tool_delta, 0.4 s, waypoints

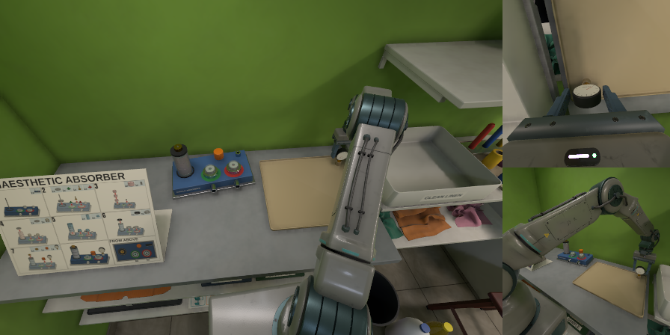R 371 658 684, -1 100 0, -100 -1 -9, 62. Base. Camera 723, 0 73 68, 100 0 0

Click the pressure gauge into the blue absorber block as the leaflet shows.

R500500500500500500460
